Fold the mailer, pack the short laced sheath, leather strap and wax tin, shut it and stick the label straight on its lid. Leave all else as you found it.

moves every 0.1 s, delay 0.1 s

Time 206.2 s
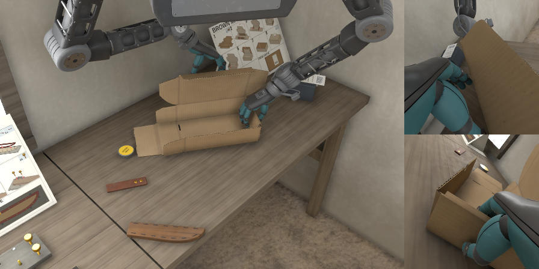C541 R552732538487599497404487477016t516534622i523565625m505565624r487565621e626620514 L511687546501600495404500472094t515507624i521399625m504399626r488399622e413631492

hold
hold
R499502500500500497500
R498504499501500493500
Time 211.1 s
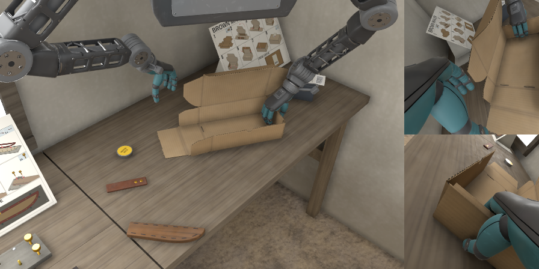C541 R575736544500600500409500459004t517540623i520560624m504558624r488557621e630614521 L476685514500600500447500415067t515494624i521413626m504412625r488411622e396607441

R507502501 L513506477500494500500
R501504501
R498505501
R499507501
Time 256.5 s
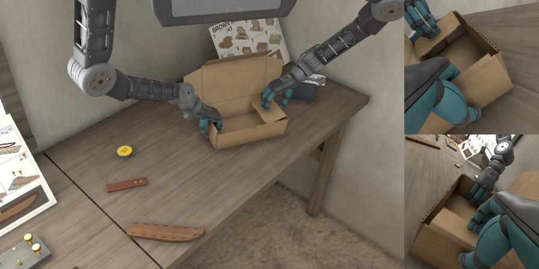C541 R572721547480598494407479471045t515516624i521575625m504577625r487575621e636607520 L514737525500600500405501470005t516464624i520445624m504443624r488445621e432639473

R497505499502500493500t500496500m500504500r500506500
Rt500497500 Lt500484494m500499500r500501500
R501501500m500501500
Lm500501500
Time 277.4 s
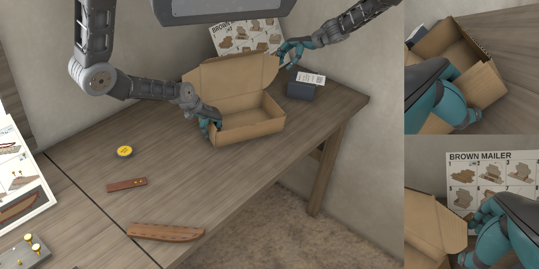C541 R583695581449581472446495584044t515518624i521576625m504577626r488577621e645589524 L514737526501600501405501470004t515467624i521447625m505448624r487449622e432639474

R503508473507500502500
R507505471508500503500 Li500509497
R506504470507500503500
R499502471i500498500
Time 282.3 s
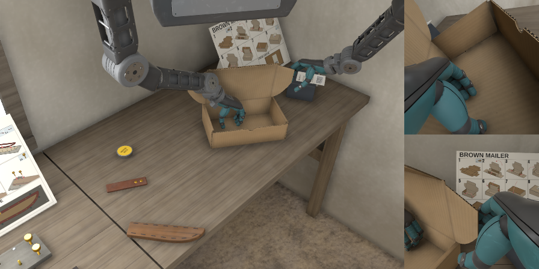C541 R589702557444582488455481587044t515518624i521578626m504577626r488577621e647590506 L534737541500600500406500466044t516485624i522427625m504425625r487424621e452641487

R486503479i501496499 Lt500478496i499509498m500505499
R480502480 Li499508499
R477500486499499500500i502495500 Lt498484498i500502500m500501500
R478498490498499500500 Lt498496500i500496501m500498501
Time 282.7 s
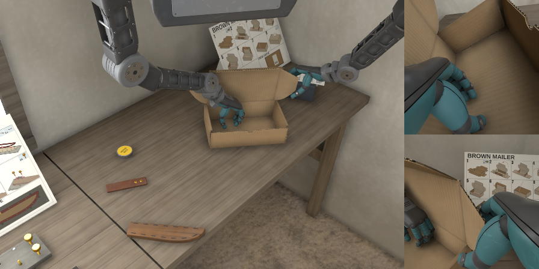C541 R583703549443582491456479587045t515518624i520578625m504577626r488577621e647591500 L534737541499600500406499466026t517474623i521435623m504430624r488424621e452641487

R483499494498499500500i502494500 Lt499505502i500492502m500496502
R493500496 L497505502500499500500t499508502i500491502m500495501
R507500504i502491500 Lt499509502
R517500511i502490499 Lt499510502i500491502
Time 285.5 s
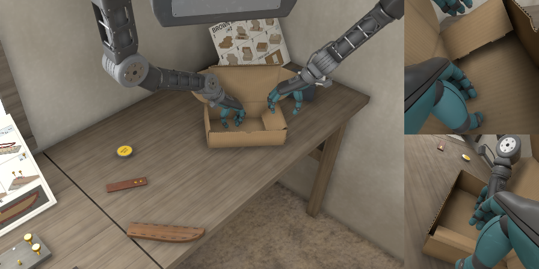C541 R577713531496600497400496505062t515508624i521585625m504585625r487586621e646590516 L534737541501600500406501466029t516473623i521432624m504426624r489426621e452641487

R492504503e496505510
hold
R501500499500500500500
R500500500
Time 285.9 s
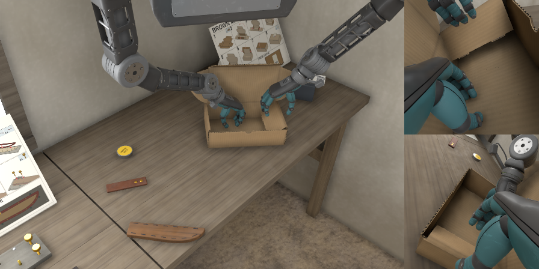C541 R573715532500600500400500496062t515508624i521585625m504585625r487586621e645592520 L534737541501600500406501466029t516473623i521432624m504426624r489426621e452641487

hold
R500504501t500503500i500498500m500499500r500495500
R500515502t500516499i500491500m500496499
R499524503t500503500i500498500m500498500
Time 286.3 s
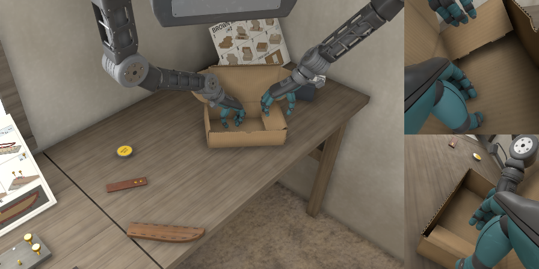C541 R573715532500600500400500496062t515509624i521585625m504585625r487585621e644593520 L534737541501600500406501466029t516473623i521432624m504426624r489426621e452641487

R499527504t501516498i500490499m500494499
R499524503500501500500t501519497i500489499m500493500r500495500
R500517502500501498500t501521496i500488499m500492499r500494500
R498510501500500496500t501521495i500490498m500492499r500492500
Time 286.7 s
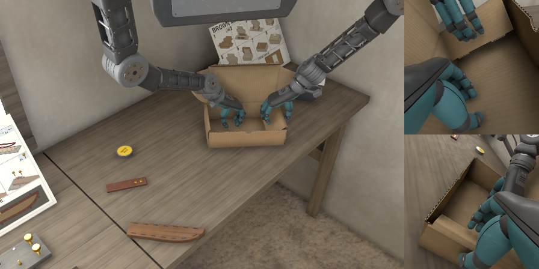C541 R573726533500600500400500497042t515520624i521573624m504579625r487580621e640602517 L534737541501600500406501466029t516473623i521432624m504426624r488426621e452641487

R496508501501500495500t500495501i500507501m500500501r500499500
R496508500501500496500t500494501i500505501m500497501r500496500
R497508500500500495500t500507499i500498500m500499500r500495500e494503512
R500507501500500494500t502527493i499484497m500494498e495503509
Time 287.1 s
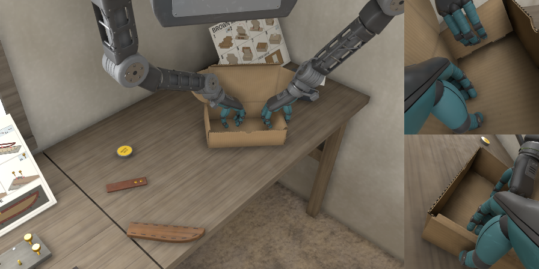C541 R574730533507600501400507497040t515519624i521573625m504574625r487574622e638603522 L534737541501600501406501466030t516473623i521431624m504426624r488426621e452641487

R501507502500500495500t504540485i499477494m501491497e496505502
R499507501500500496500t504537485e497506497
Rt503532486i500486495m500491498r500495500e497505497
R493503500500500499500t502526489i500488496m500493499r500494500
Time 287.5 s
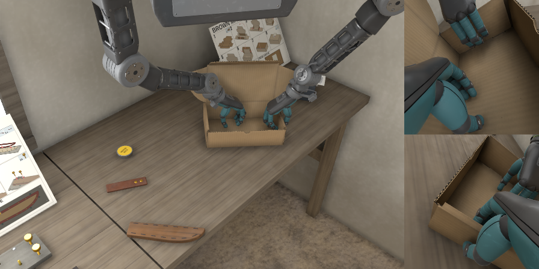C541 R576733534516599500401516497008t517537620i520556622m505565622r488569621e636605524 L535737542501600501406501466036t515478624i521429625m504425625r488425621e452641487

R493504500t502527488i500487495m500494499r500494500
R493505499t502528487i499485494m500495499r500495500
R494505500501500500500t503530486m500497500
R495505500t504531485
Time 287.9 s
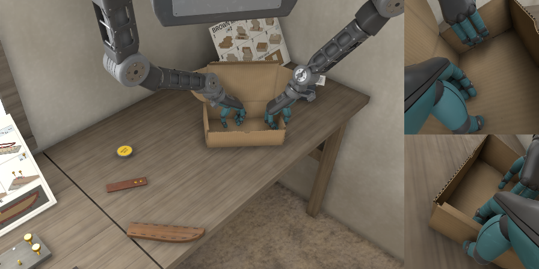C541 R576733534517599500402517497005t516537621i521555622m504558621r488562622e636605523 L535737542500600501406501465036t515478624i521429625m504425625r488425621e452641487

Rr500499500
Rt504531484m500498499
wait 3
R496504500
R497503500
R498503500
R499502501
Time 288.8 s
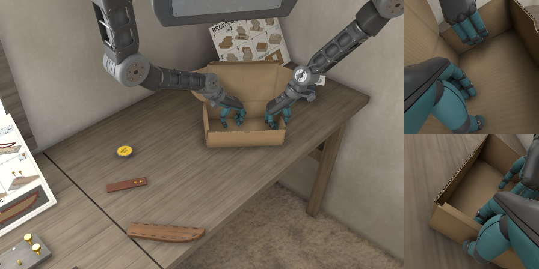C541 R576733534517598501402517497004t516537622i520556622m504557622r488560622e637605522 L534737542500600501406501465036t515478624i521428625m504425625r488425621e452641487

R499502501
hold
R499502501
Rt504529485i500484494m500496499
hold
Rt503525488i499486494m500497499
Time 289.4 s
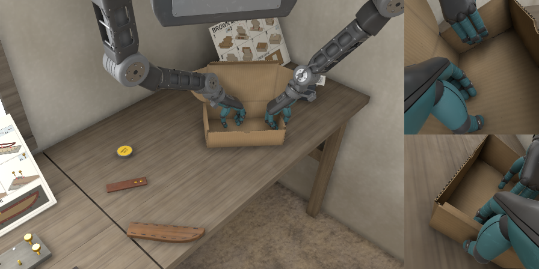C541 R576733534517599501402517497004t516538622i521557623m504558622r488560622e637605523 L534737542500600501406501466036t515477624i521428625m504425625r488424621e452641487

R499503500t502522490i499489495m500498499e499503495
Rt502519492i499490496m500499500e500505489
Rt502517493i500491497e500506485
Rt501516494m501500500e500507483
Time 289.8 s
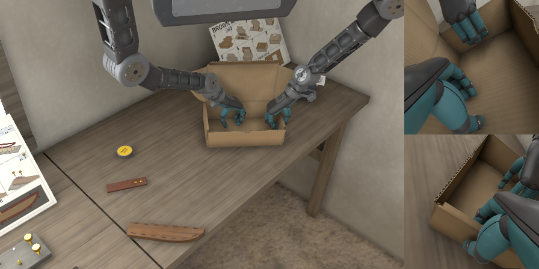C541 R576733534517599501402517497005t516538622i520556623m504558622r488560622e637605521 L534737542501600501406501466036t515477624i521428625m504425625r488424621e452641487

Rt501515494i500492498e499507483
Ri500493498e498507482
Rt501517494i500490497m500497500r500497500e497507481
R499502500500499501500e497507482
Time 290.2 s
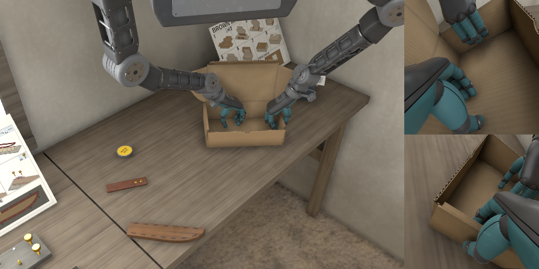C541 R576733534517599501402517497005t516537622i521557623m505559623r488560622e637608513 L534737542501600500406501466036t515477624i521428625m504425625r488424621e452641487

R500502499502499505500e499503487
R501503499505499510500r500496499
R501504500508499511500i499491497m500499499
R500504500511499510500
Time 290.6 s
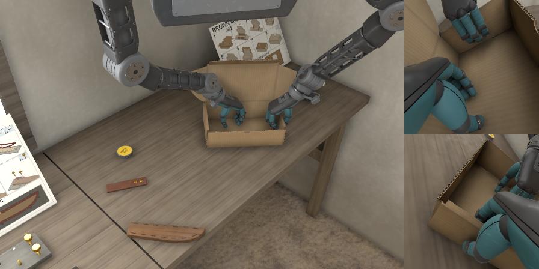C541 R576733534507600505400508497005t516537622i521556624m505558623r487557622e637608508 L534737542501600500406501465036t516477624i522428625m504425625r488424621e452641487

R500504500515499508500r501498499
R499505501518500505500
R499505502520500503500
R498504502521500502500
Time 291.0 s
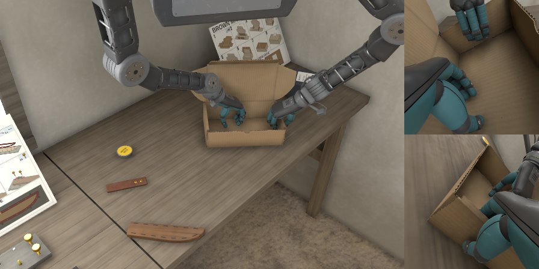C541 R577733534498596527400499496005t516537622i521556624m505558623r488557622e635611493 L534737542501600500406501465036t515477624i521428625m504425625r488424621e452641487

R498504503521500501500
R499504504519501501500
R499505505517501501500
R499505505515500501500t502516494
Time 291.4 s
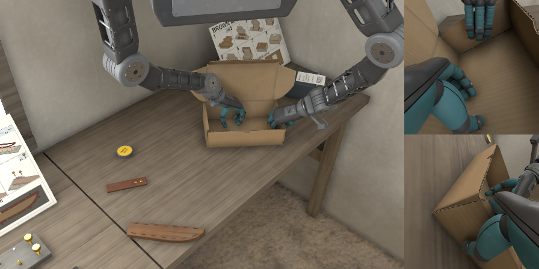C541 R577734535496586551400498496005t516537622i521556624m505558623r488558622e621616471 L534737542501600500406501465036t515477624i521428625m504425625r488424621e452641487

R499505505514500501500
R499506505514501501500
R499506505512500500500t501517494i500492497m499500500r500496499
R499507504
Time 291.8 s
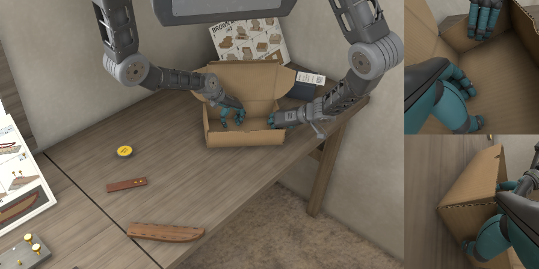C541 R577734535496576565400497497005t518537623i521555624m505558623r488558622e609620463 L534737542501600500406501465036t515477624i521428625m504425625r488424621e452641487

R499507504507499500500
Rr500497499
Rr500498499
hold
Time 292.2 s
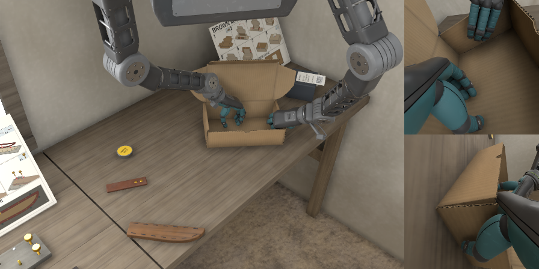C541 R576734535496576565400498497005t518536623i521555624m504558623r488557622e608620462 L534737542500600500406501465036t515478624i521429625m504425625r488424621e452641487

hold
Rt499517494i499493497r500497499
Rt500508498i500497499r500499499
Rt500499500i500501500r500501500
Rt500498500i500503500m500503500r500503500
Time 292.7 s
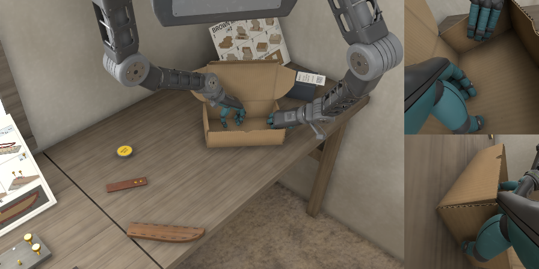C541 R576734535496576565400498497006t518535623i521555624m504558623r487557622e608620462 L534737542500600500406501465036t515478624i521429625m504425625r488424621e452641487

Rt500497499i500505500m500505500r500505500
Rt499492500i500510501m500509501r500510500
Rt498491500i500510501m500508502r500511500
Rt497492501i500508501m500506502
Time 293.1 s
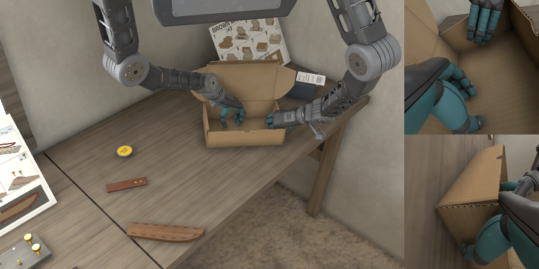C541 R576734536495575566400497496021t517529623i521563624m504565623r487565622e607620462 L534737542500600500406501465036t516477624i521428625m504425625r488424621e452641487

Rt498497501
Rm500502501
hold
Ri500501500
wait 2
Rt500499500i500501500m500501500r500501500
R504498503501499500500t500494500i500506500m500506500r500506500
